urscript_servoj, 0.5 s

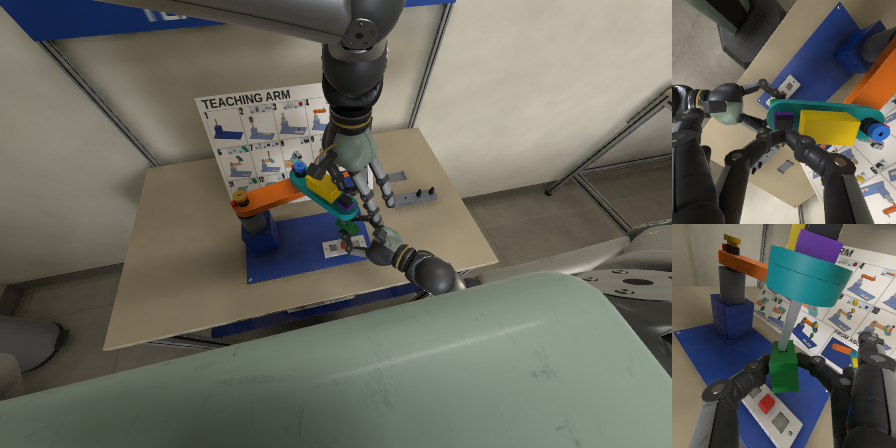R joints 32 68 -105 136 48 -14 102, 407 -116 957, 78 57 -24, 62 -71 32, 20, tips 0 -19 145, 23 87 141, 0 18 146, -23 78 145. L joints 125 -4 -103 99 -70 33 52, 410 -102 1117, 0 1 -100, 80 60 0, 0, tips 0 10 144, 23 -91 138, 0 -4 147, -23 -91 138. Torso joints 777. Base. Camera 119 -18 1488, 49 -11 -86, -22 -98 0
servoj([0.5597, 1.1918, -1.8381, 2.3777, 0.8396, -0.2413, 1.7733]) # right
rq_move(215) # right
set_thumb([0.000, -0.019, 0.145]) # right
set_index([0.023, 0.087, 0.141]) # right
set_middle([0.000, 0.018, 0.146]) # right
set_ring([-0.023, 0.078, 0.145]) # right
servoj([2.1856, -0.0687, -1.7925, 1.7223, -1.2130, 0.5677, 0.8998]) # left
rq_move(255) # left
set_thumb([0.000, 0.010, 0.144]) # left
set_index([0.023, -0.091, 0.138]) # left
set_middle([0.000, -0.004, 0.147]) # left
set_ring([-0.023, -0.091, 0.138]) # left
set_torso([0.777])
set_base([0.000, 0.000, 0.0000])

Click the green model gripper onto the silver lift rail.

servoj([0.5522, 1.1631, -1.8318, 2.3774, 0.8496, -0.2553, 1.7612]) # right
rq_move(246) # right
set_thumb([0.000, 0.001, 0.136]) # right
set_middle([0.000, -0.014, 0.130]) # right
set_thumb([0.000, 0.007, 0.143]) # left
set_middle([0.000, 0.000, 0.145]) # left
set_base([0.000, 0.000, 0.0002])
